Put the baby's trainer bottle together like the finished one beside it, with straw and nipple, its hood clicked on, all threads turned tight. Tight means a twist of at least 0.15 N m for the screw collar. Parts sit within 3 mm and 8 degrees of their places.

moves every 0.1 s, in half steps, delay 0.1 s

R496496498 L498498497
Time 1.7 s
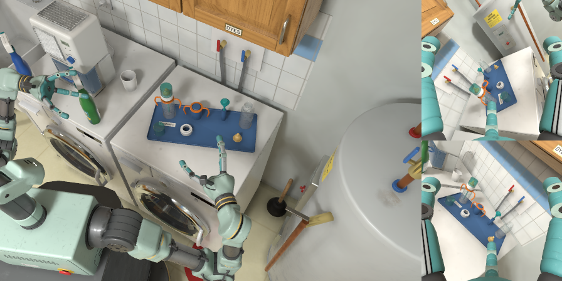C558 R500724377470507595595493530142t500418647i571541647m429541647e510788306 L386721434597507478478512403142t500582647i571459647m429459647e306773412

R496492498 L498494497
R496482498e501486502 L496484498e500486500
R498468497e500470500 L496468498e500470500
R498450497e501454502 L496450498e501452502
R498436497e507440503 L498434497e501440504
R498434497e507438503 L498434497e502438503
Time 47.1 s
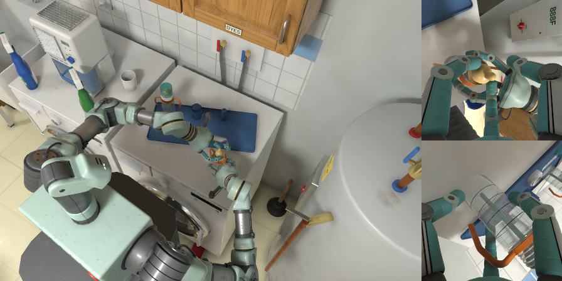C558 R513797405476567570478426563067t500450647i533516652m466517652e526783298 L512769409571571497571429498043t500534647i524486648m477486648e408747436

L475460505494490503500t500509500i511493499
L457452522488474510500t500503499
L441460544483456516500i502499499m498499499
L433484567475438521500t500498500
L430510581471426525500e472466519
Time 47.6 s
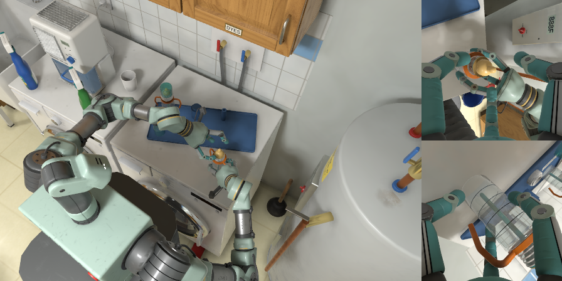C558 R513797405476567570478426563067t500450647i533516652m466517652e526783298 L505763413567574503573434514068t500543646i536479647m464479647e405741439

L436532588467420528500e475464518
L441544586466418530500e482456518
L446552585468418531500e489452517
L450554582468416531500e498458512
L452558583469416529500e505468507
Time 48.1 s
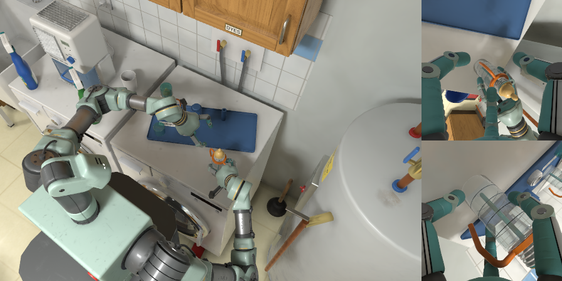C558 R513797405476567570478426563067t500450647i533516652m466517652e526783298 L493771431545588516562457565068t500542647i536479646m464479646e401733443

L455562582469416529500e510482503
L456566583467418528500e514494498
L456568583466418530500
L456574583467420528500
L457578581470422527500
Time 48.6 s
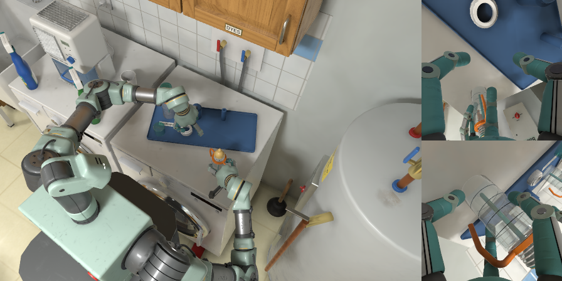C558 R513797405476567570478426563067t500450647i533516652m466517652e526783298 L483784448517598512519485597068t500542647i536479646m464479646e403732442

L465572567476436524500
L473560551482452518500
L482538529490470511500
hold
hold
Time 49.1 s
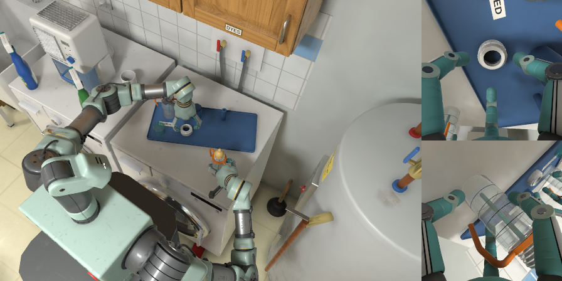C558 R513797405476567570478426563067t500450647i533516652m466517652e526783298 L477797459501600500483500599068t500542647i536479646m464479646e408735440

hold
L498498499500500500500
hold
L498506499
L499520497
L499536497
L499544497500502500500
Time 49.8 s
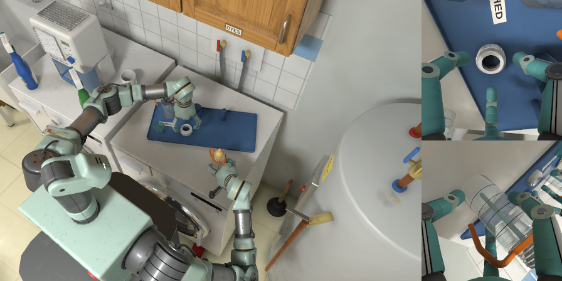C558 R513797405476567570478426563067t500450647i533516652m466517652e526783298 L477799459500600500482500598068t500542647i536479646m464479646e408736440

L499544497
L498536499
L498526499
hold
hold
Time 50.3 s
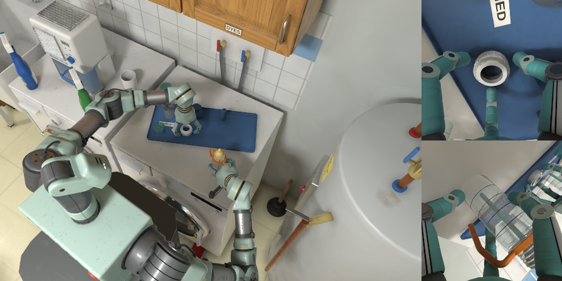C558 R513797405476567570478426563067t500450647i533516652m466517652e526783298 L477807459500600500482500598068t500542647i536479646m464479646e409740438

hold
hold
Lt500491500i493504500m507504500
Lt500488500i490506500m510506500
Lt500492500i490506500m510506500
Lt500493498i492505498m508505498
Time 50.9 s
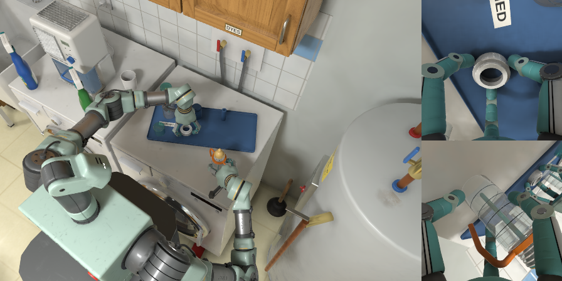C558 R513797405476567570478426563067t500450647i533516652m466517652e526783298 L477808459500600500482500598051t500533647i529483647m471483647e409741438

Lt500485495i483510493m517510493
Lt500477490i473516486m527515486
L498492499t500477490i472516485m528516485
L499478497
L506460489500496500500
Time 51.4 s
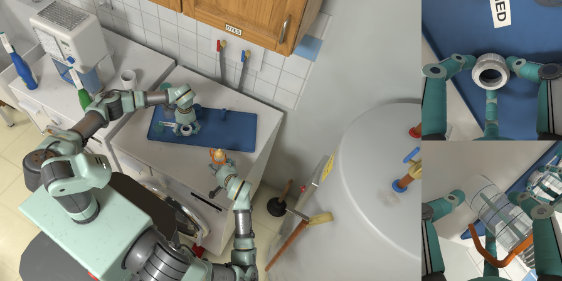C558 R513797405476567570478426563067t500450647i533516652m466517652e526783298 L477807459500600500483500598047t500530646i528484646m473484646e409740438

L517442473499488502500
L530424452499480502500
L543410435500472500500
L552400423500466500500e543448500
L556396414498462499500
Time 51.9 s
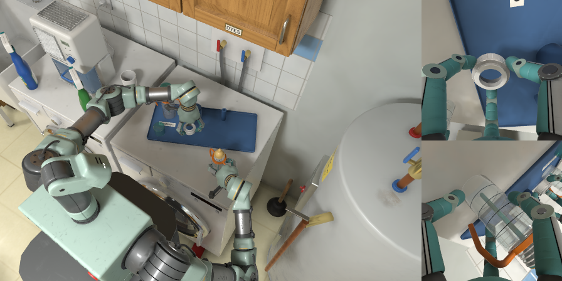C558 R513797405476567570478426563067t500450647i533516652m466517652e526783298 L483792450500600500469500595047t500530646i528484646m473484646e413733439

L558396411498460499500
L559398409498458499500
L559400409500458500500e571436481
L562402408499458502500
L564406405499458502500
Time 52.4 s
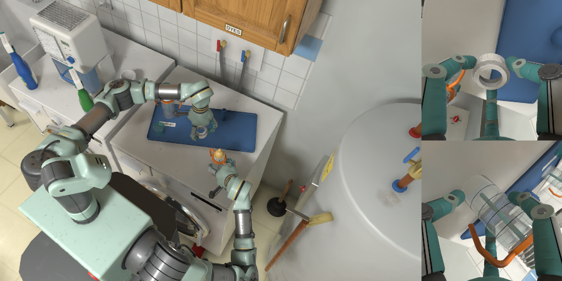C558 R513797405476567570478426563067t500450647i533516652m466517652e526783298 L495772432500600500443500582047t500530646i528484646m473484646e425721437

L566410401500460500500
L566424401500462500500e580450452
L561444406500466500500e576458450
L551476421498472499500
L536510444498480499500
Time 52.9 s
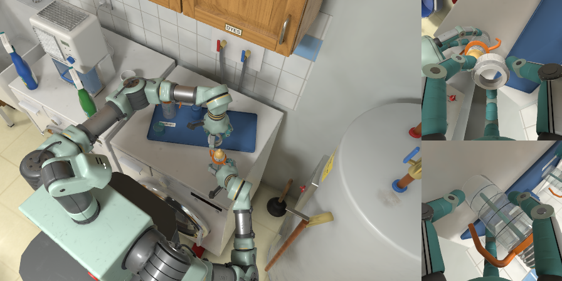C558 R513797405476567570478426563067t500450647i533516652m466517652e526783298 L507759415500600500425500567047t500530646i528484646m473484646e438713430

L519524469498486499500
hold
L500510496
hold
hold
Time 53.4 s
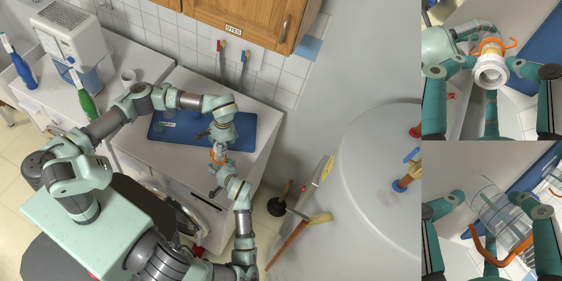C558 R513797405476567570478426563067t500450647i533516652m466517652e527784298 L511762409500600499420500560047t500530646i528484646m473484646e444715425

hold
L495514502
L494530503
L494546503
L495550502
L496548500e496526498
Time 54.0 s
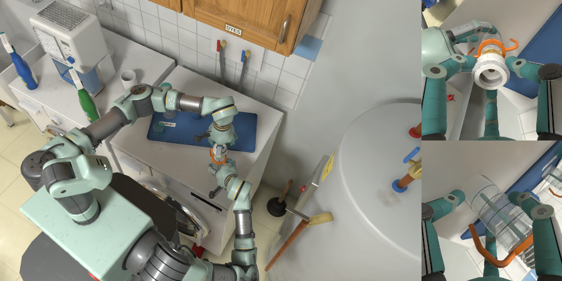C558 R513797405476567570478426563067t500450647i533516652m466517652e527784298 L511767409500600499420500561047t500530646i528484646m473484646e443719426

L496540500e498514499
L496532500e498510499
L497526501501504498500e501512498
L497516501501524498500e500504500
L497508501500550500500e503494499
